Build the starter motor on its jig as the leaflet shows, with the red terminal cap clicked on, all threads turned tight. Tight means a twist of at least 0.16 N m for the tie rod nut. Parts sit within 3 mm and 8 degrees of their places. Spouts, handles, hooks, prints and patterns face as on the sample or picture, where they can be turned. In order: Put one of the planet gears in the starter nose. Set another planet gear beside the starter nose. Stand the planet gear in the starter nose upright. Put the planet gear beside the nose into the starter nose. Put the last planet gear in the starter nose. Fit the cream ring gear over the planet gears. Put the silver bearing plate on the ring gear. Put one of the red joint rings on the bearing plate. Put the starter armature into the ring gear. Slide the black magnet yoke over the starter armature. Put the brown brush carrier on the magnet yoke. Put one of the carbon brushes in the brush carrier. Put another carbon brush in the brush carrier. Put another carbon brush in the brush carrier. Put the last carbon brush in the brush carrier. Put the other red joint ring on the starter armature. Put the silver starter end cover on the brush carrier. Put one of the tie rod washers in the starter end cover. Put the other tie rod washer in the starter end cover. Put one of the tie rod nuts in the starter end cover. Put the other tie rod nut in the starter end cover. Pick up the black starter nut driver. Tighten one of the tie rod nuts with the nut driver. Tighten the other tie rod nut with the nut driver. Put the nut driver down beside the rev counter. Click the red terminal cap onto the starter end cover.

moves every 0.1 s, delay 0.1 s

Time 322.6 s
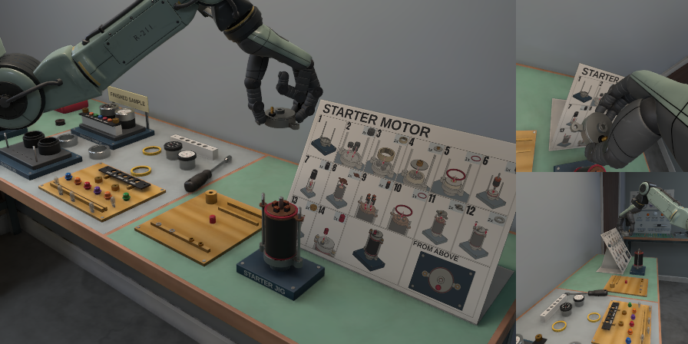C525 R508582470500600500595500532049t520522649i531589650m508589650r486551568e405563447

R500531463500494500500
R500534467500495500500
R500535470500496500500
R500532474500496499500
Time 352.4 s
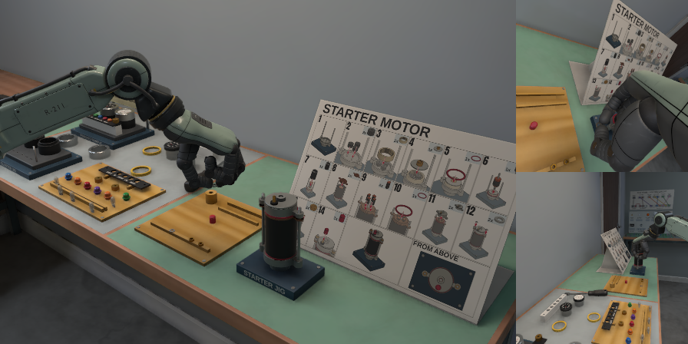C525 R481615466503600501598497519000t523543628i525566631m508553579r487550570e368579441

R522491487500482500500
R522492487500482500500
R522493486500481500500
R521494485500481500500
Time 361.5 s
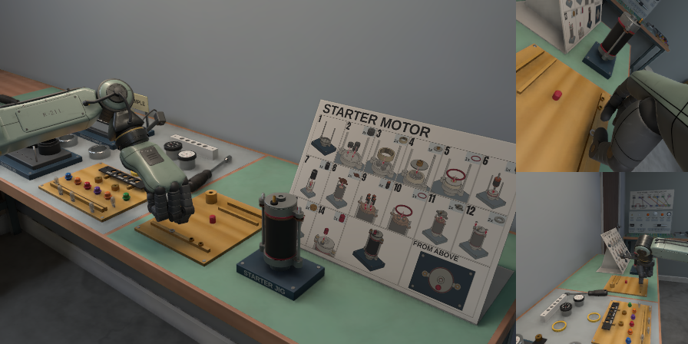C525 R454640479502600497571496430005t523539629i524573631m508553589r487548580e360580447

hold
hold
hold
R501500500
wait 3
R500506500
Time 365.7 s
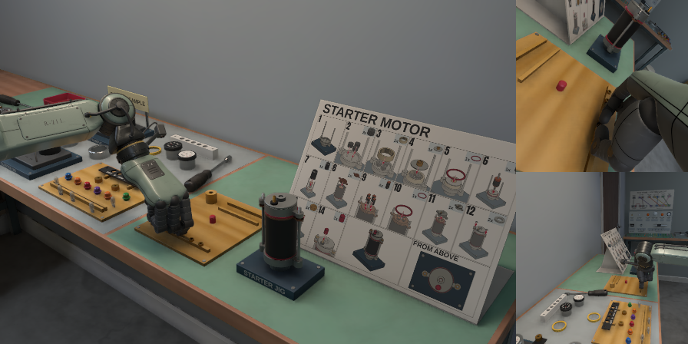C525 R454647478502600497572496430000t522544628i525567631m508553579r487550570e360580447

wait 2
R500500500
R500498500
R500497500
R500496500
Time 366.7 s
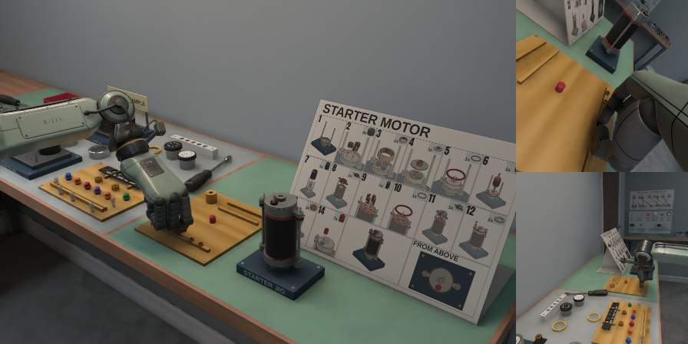C525 R454645478502600497572496430000t522544629i525567631m508553579r487550570e360580446

R500498500
R501491499500499500500
R504483498500497500500
R512475494500492500500
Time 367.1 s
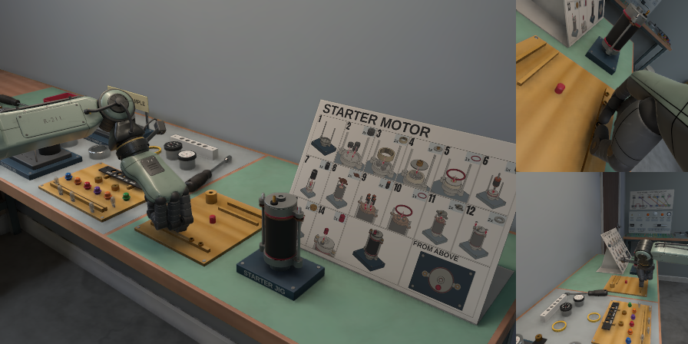C525 R455644478502600497572496431000t523543629i525567631m508552582r487549572e360580446

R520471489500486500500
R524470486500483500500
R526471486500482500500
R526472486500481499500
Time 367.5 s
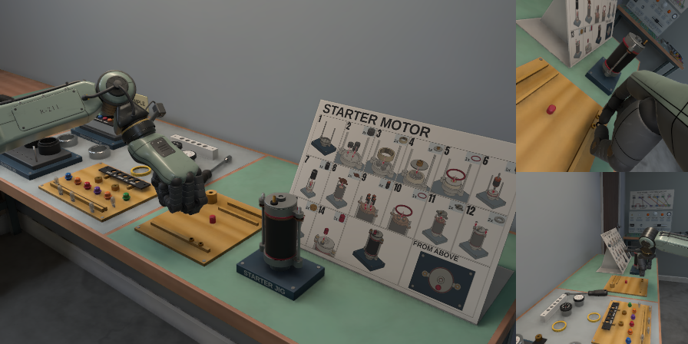C525 R462632474502600498584497445000t523543629i525567631m508552582r487549572e359580444

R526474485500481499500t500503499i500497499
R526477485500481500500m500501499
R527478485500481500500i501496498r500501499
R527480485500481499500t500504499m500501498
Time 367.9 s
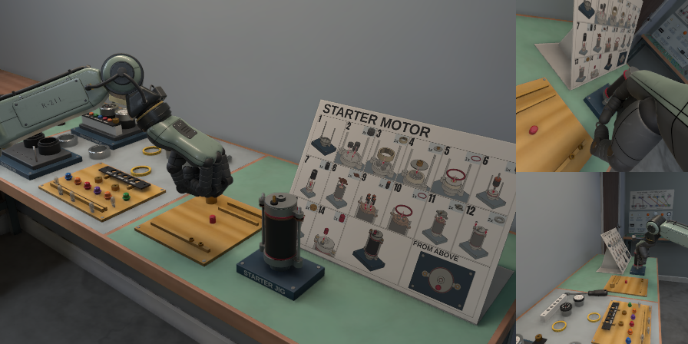C525 R475619467503600499597497475000t523544629i525566631m508553581r487549572e365579443

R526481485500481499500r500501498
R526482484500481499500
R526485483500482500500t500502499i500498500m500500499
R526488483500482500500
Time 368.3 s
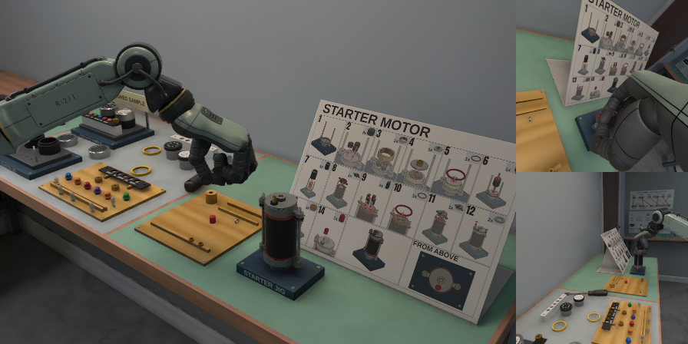C525 R486612461504600500600496500000t523547628i526563629m508554580r487551570e372578442

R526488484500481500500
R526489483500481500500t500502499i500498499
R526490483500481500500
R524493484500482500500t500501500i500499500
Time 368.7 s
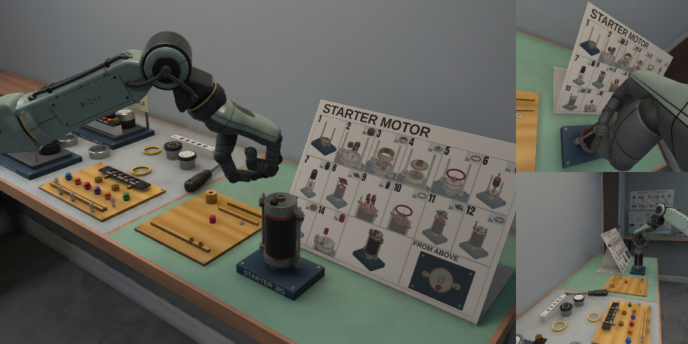C525 R497607454503600500596497529000t523547628i525563630m508553579r487551570e385574438

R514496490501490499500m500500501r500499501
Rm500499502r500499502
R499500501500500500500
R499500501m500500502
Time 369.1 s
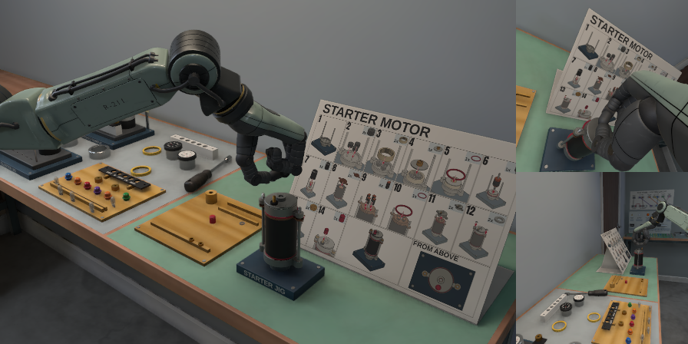C525 R504605449503600502590496544000t522547628i525563630m508553580r487550572e394570435

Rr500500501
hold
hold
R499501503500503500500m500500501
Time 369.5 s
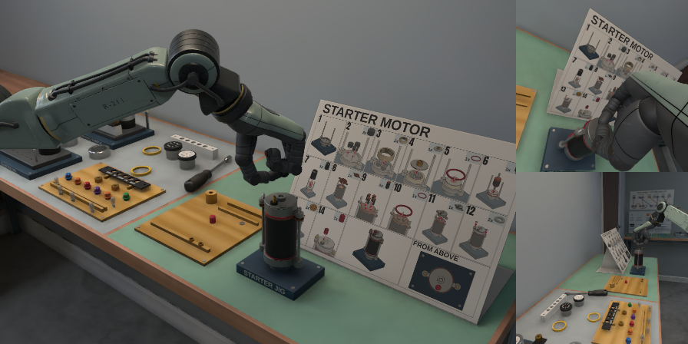C525 R504605450503600502590497544000t522547628i525563630m508553582r487550573e394570435

R497502508500507500500t500498500i500503500m500500503r500499503
R495504514500511500500t500494500i499508500r500499506
R494505518500515500500t500493501i499510500m499500503r500499506
R493508520500517500500t500495500m499500503
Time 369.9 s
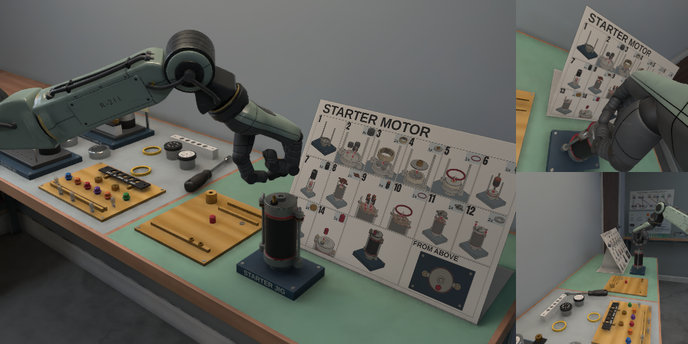C525 R503606453503600501594497535000t522544628i525566630m508553584r487549576e391571437

R494509521500518499500
R493512521500518500500t500499500m500500503
R493513521499518500500
R493516521499519500500m500500502
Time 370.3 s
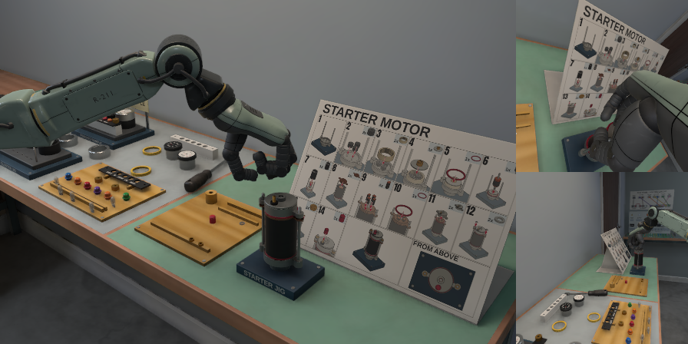C525 R500610462503600501600497509005t522539628i524573630m508553587r487548579e385574443

R493518521500519500500
R493520521500518500500
R492521521500518499500
R492523521500518499500
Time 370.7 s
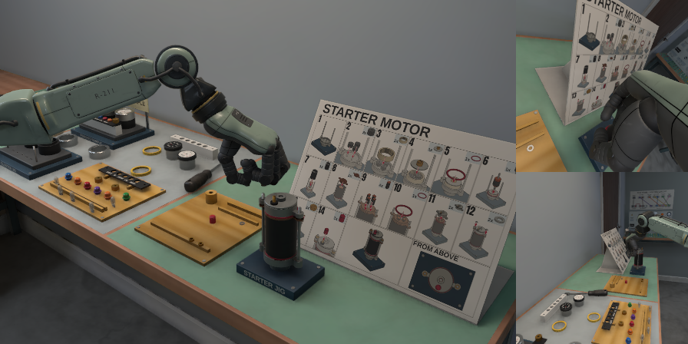C525 R496619472503600499597497477005t522539629i524574630m508553589r487548579e383574449

R492525521500518500500
R493528521500519500500
R493530520500518500500
R493529519500517500500
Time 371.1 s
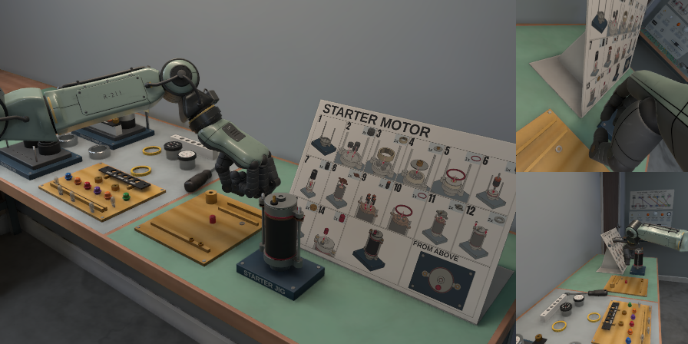C525 R493631481503600498587496451005t522539629i524574630m508553589r487548579e386572457

R493528517500516500500
R495521514500512500500
R496513509501508500500
R498506504501504500500
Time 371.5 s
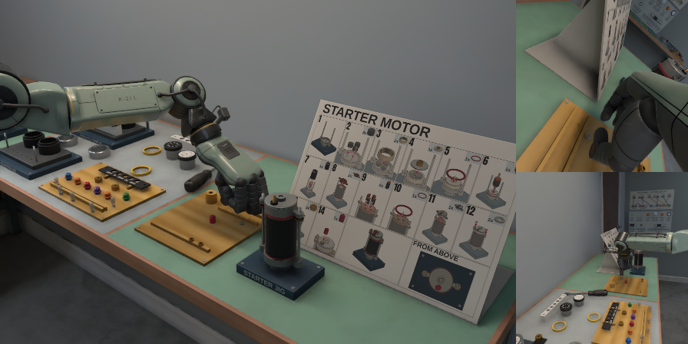C525 R490641487503600497576496435005t522539629i524574630m508553589r487548579e390569462

hold
hold
hold
hold
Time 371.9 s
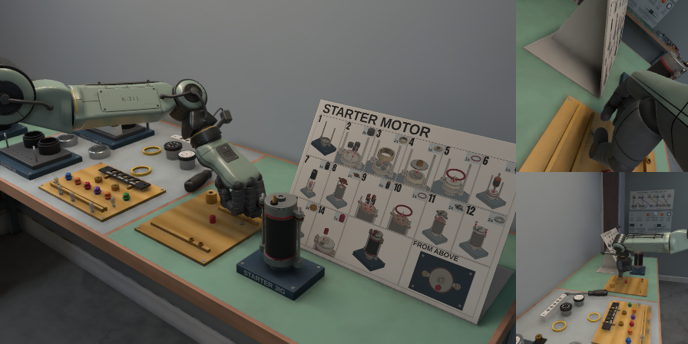C525 R490642489503600498573496432005t522539629i524574630m508553589r487548579e391568464

R500505500
R499510499
R500509499
R500507500
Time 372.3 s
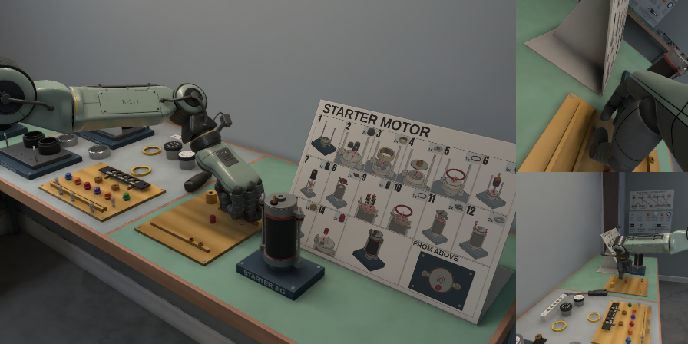C525 R490645488503600498573496432005t522539629i524574630m508553589r487548579e391567464

R500505500
R500505500
R500504500
R500504500
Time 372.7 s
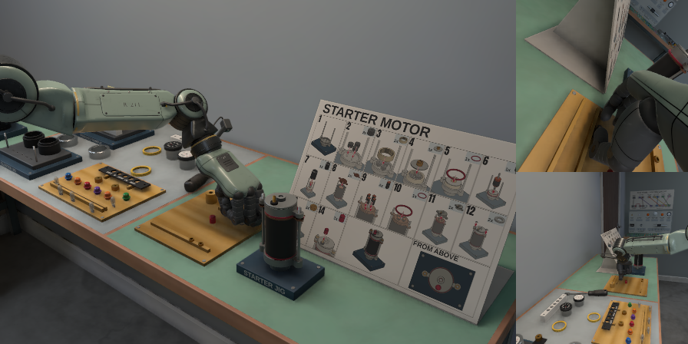C525 R490648488503600498573496432005t522539629i524574630m508553589r487548579e392567464

R500503500
hold
hold
Rt500503500i500497500
Rt500505500i500495500
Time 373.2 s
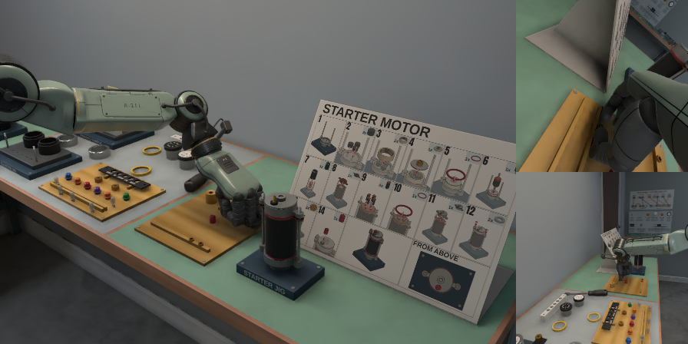C525 R490648488503600498573496432005t522539629i524574630m508553589r487548579e393567464

hold
Rt500503500i500495500
Rt500503500i501495500
hold
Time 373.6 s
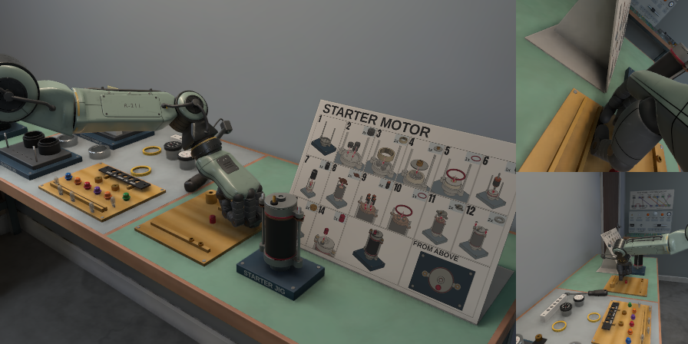C525 R490648488503600498573496432000t522544629i524568631m508553589r487548579e393567464

Rt500500499i500499499
R499502500t500502498i500498498m500500497r500500497
Rm500500496r500500496
Rt501503499i501497499
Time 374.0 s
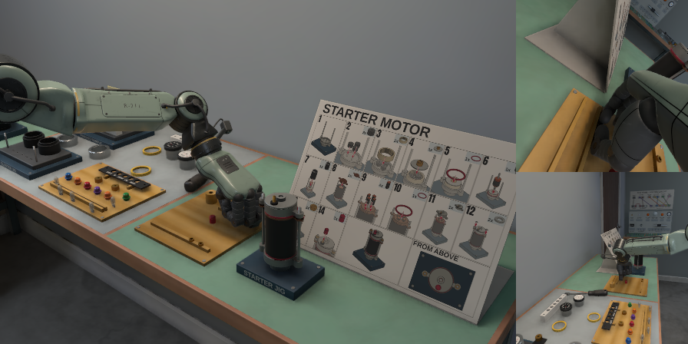C525 R490649488503600498573496432000t522544628i525568630m508553587r487548577e392567464

Rm500500496r500500497
Rm500500496r500500497
hold
Rt500503499m500500497r500501498
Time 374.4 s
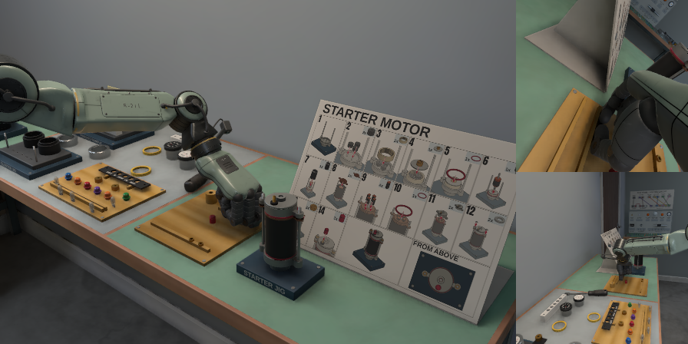C525 R490648488503600498573496432000t523544628i525568630m508553581r487549573e392567464

hold
hold
Rr500501499
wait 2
R500499500
R500498500
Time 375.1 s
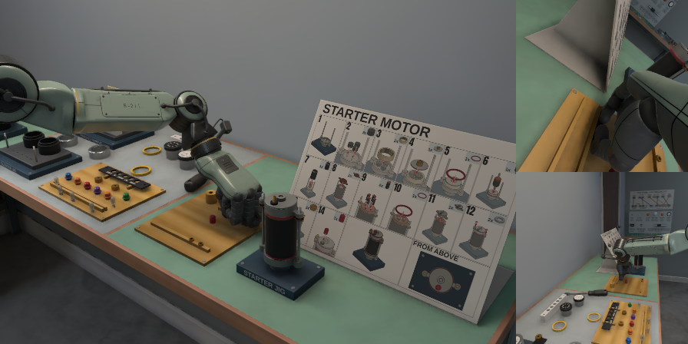C525 R490648488503600498573496432000t522544629i525568631m508553580r487550571e392567464

R500496500
R500494500
R500493500
R501493500
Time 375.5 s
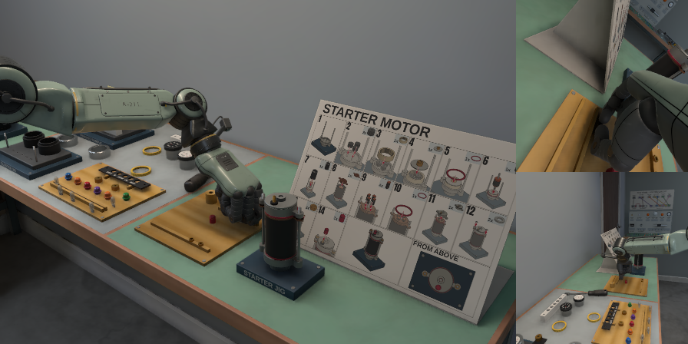C525 R490646488503600498573496432000t522544629i525568631m508553580r487550571e391567464

R500496500
R500498500
hold
hold
R501492499
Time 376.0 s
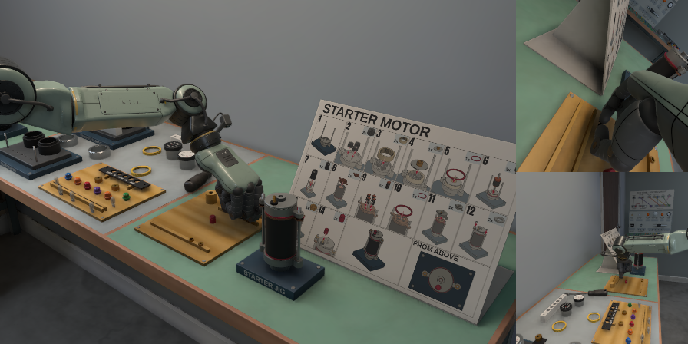C525 R490645488503600498573496432000t522544629i525568631m508553580r487550571e391568464

R502482497500498500500
R505474492500492500500
R508470486500486501500
R511469482500483500500
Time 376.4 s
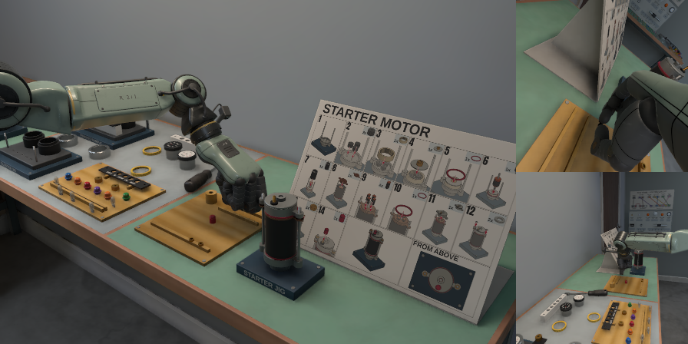C525 R491636486503600498579497438000t522544629i525568631m508553580r487550571e388570459

R511470480500482500500
R511472480500482500500
R512474481500482500500
R511477481500481500500
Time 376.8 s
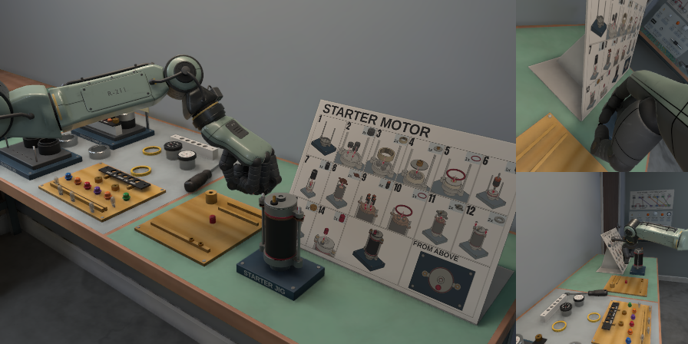C525 R496623478503600499592497462000t522544629i525568631m508553580r487550571e385573452

R511479481500481500500
R511481480500482500500
R512481480500482500500
R512483480500482499500
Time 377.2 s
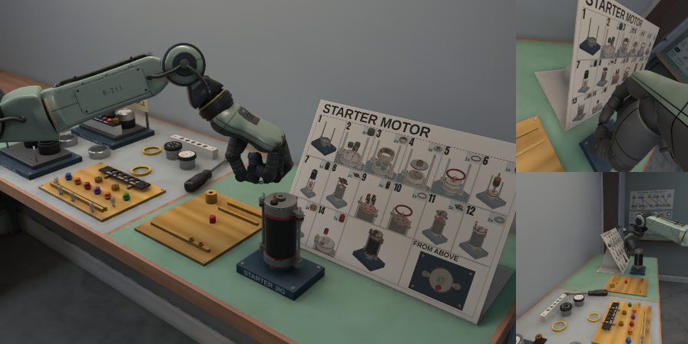C525 R500615470503600500599497486000t522544629i525568631m508553580r487550571e386573448

R511486480500482500500
R510489480500481500500
R511490480500481500500
R511492480500482500500
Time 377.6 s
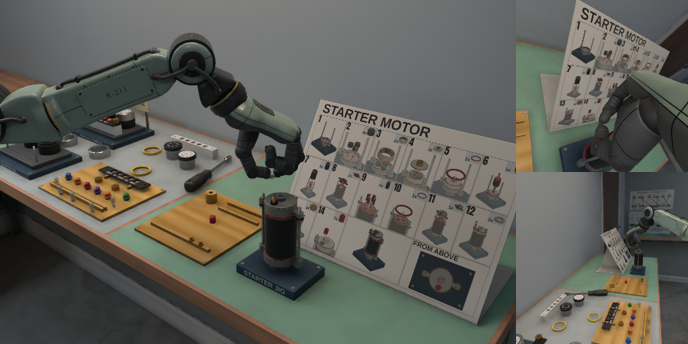C525 R505609462503600500599497515000t522544629i525568631m508553580r487550571e391571443

R511493480500482500500
R511495479500482500500
R511497479500482500500
R510500479500482500500
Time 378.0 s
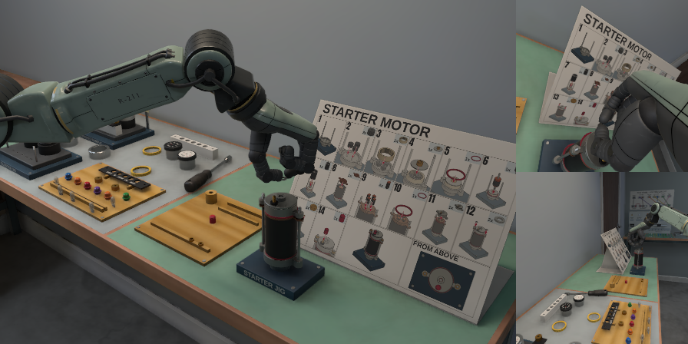C525 R511606453503600501591497541000t522544629i525568631m508553580r487550571e399567437

R510502480500482500500
R509505481500483500500
R509508483500484500500
R506512488500490500500
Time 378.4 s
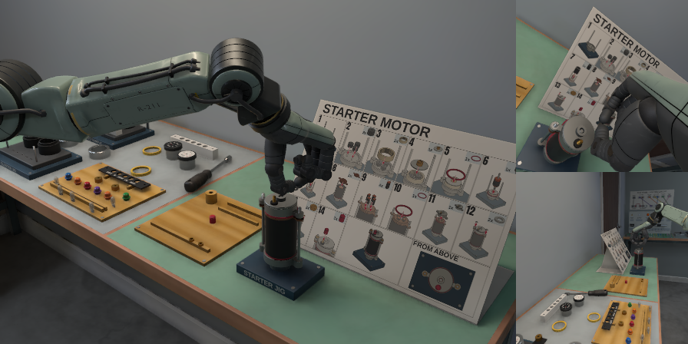C525 R515607443503600502574497567000t522544629i525568631m508553580r487550571e411559429

R502513494500496500500
R500509499
R500502500500500500500
hold
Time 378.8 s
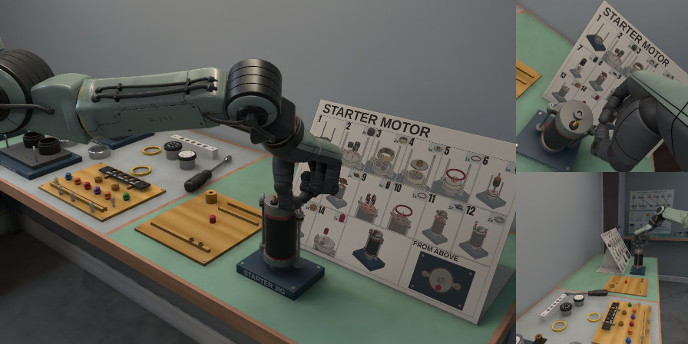C525 R517611441502600502570497572000t522544629i525568631m508553580r487550571e413557427

R500500500
hold
R499501500t502503499i500497499
R499502501
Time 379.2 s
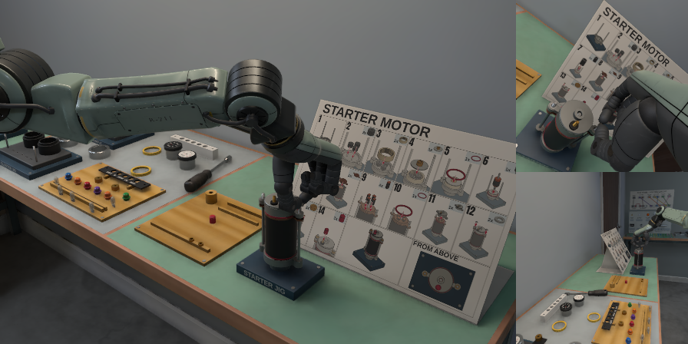C525 R517611441502600502570497572000t522544629i525568631m508553580r487550571e413557427

hold
hold
hold
hold
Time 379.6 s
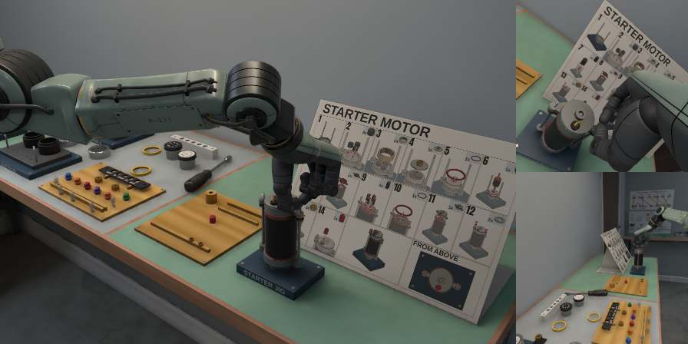C525 R516612441502600502570497572000t524544629i525567631m508553580r487550571e413557427

R500501499
hold
R500500500
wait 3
R500501500
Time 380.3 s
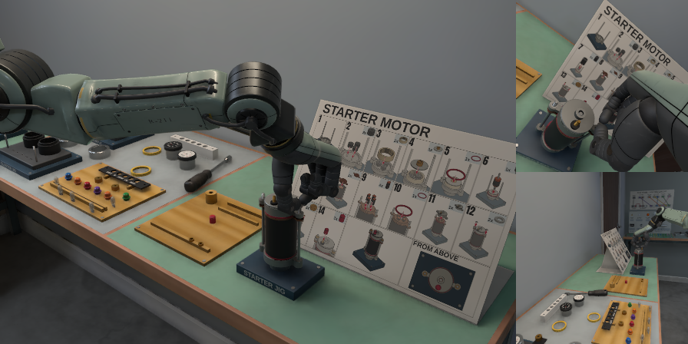C525 R516612441502600502570497572000t524544629i525567631m508553580r487550571e413557427

R500502500
R500502500t499503498i500497498
R500502500i500497499
R499502500t499501500
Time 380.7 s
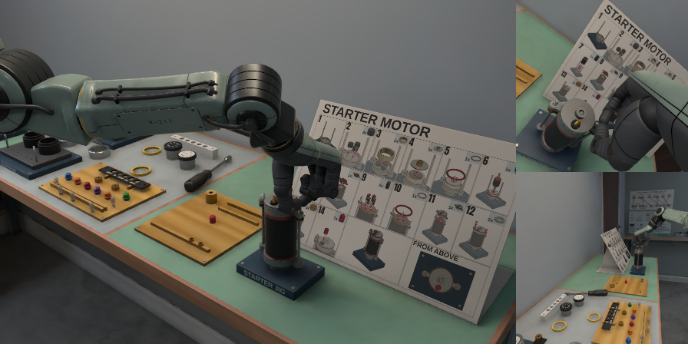C525 R517613441502600502570497572000t523546627i525565630m508553580r487550571e413557427

Ri500499500m500500501r500500501
hold
Rm500500502
hold
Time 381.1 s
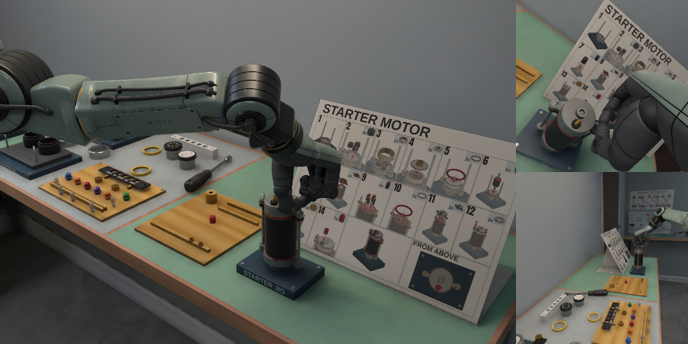C525 R516613441502600502570497572000t523547628i525565630m508553581r487550572e413557427

hold
Ri500498499
hold
Rt500501500m500500499
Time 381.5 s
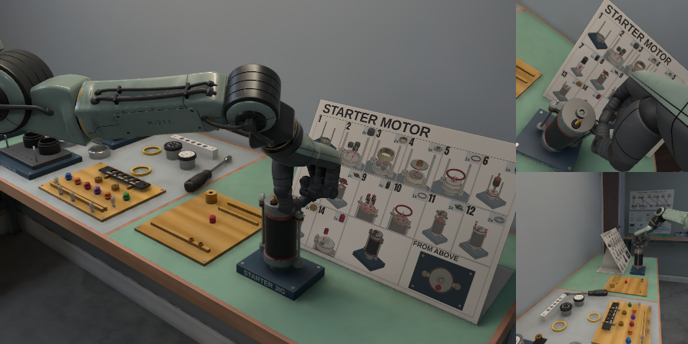C525 R516613441502600502570497572000t523547628i525565630m508553582r487550572e413557427

Rr500500499
hold
Rt501500500i500499499
R500501501m500500501r500500501
Rt500499501r500499502
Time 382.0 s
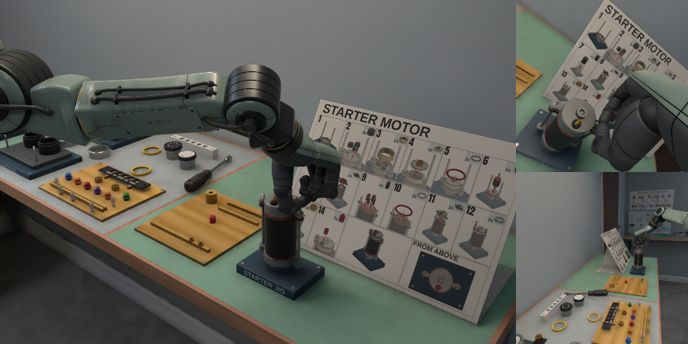C525 R516613441502600502570497572000t523547628i525565630m508553581r487550571e413557427

R499501501m500500502
R499500502m500500502r500499502
R499499501m500500502
R499498500m500500502r500500502
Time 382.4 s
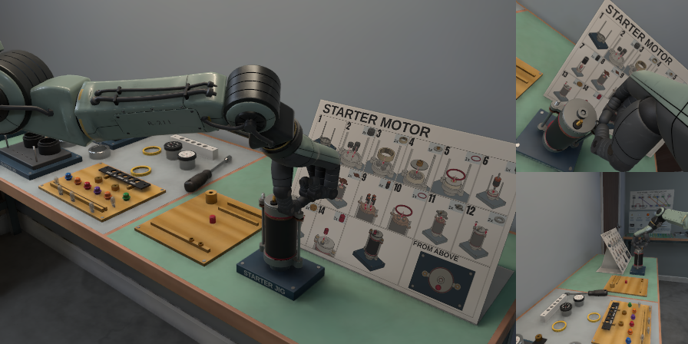C525 R516613441502600502570497572000t523545629i525565630m508553583r487549574e412558428

R499498500
Ri500500501
R500499501m500500501
R500499501
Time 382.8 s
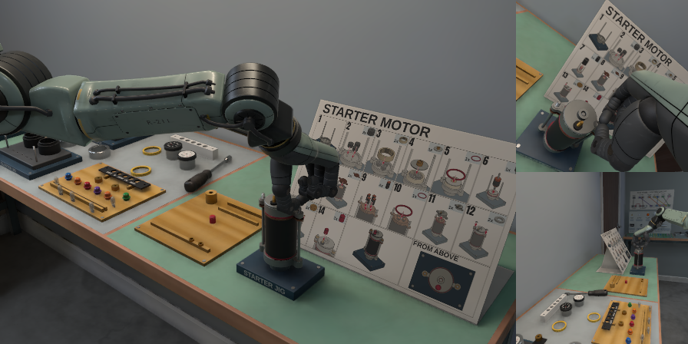C525 R516613441502600502570497572000t523545629i525565630m508552584r487549575e412558428

Rt500501500i500499500m500500501r500500501
hold
hold
hold
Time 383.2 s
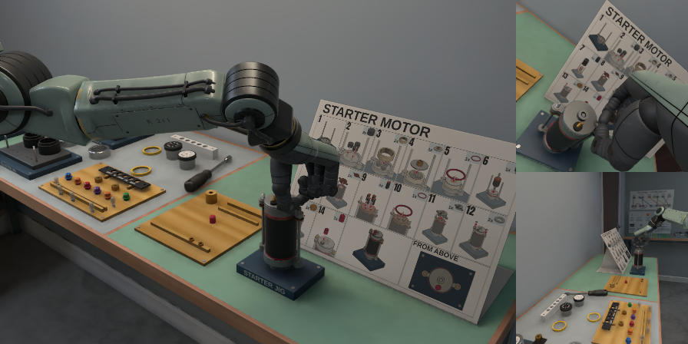C525 R516612442502600502570497572000t523546629i525565631m508552585r487549576e412558428

hold
R500499500
hold
R500499500
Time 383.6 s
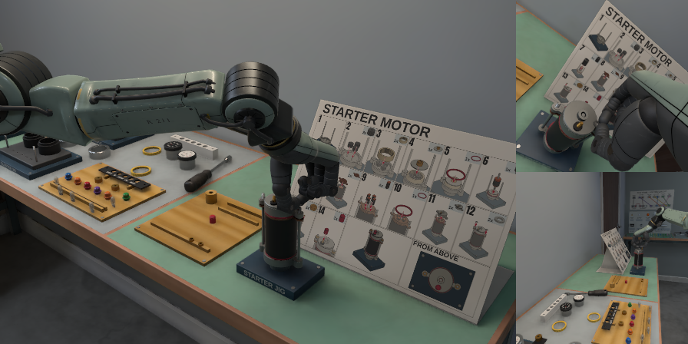C525 R516612441502600502570497572000t523546629i525565631m508552585r487549576e412558428

hold
hold
hold
R500499500
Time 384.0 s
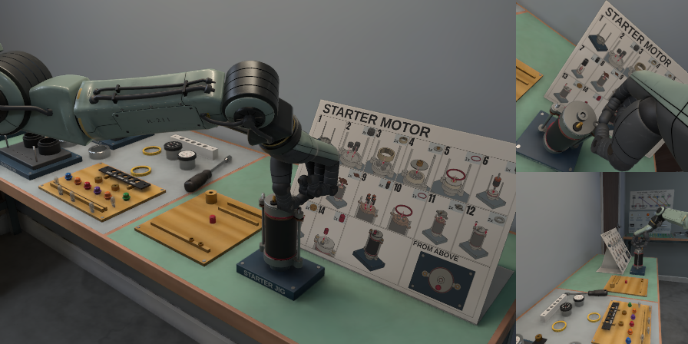C525 R516612441502600502570497572000t523546629i525565631m508552585r487549576e412558428

hold
R499499501
hold
R498501502
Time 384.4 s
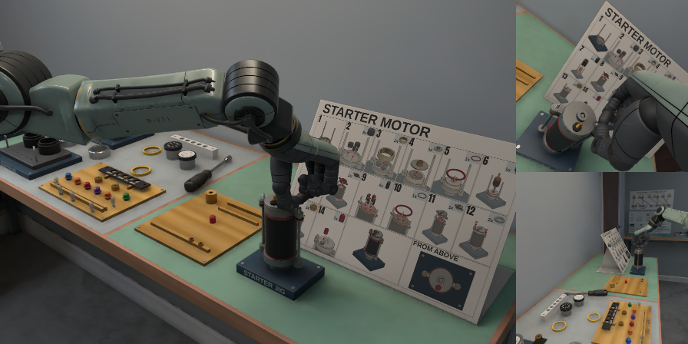C525 R515612442502600502570497572000t523546629i525565631m508552585r487549576e412558428

hold
R499500501
hold
hold
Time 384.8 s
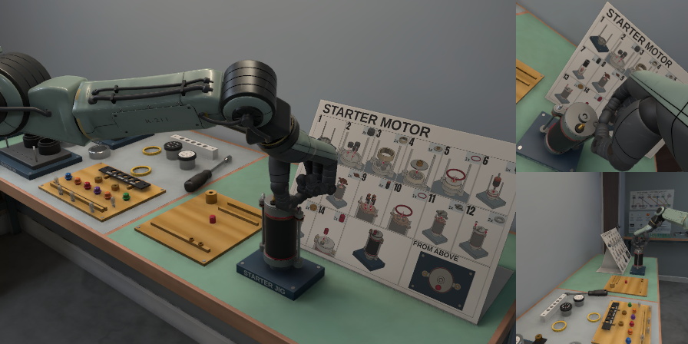C525 R515612442502600502570497572000t523546629i525565631m508552585r487549576e411559428

hold
R499500501
hold
R498501501
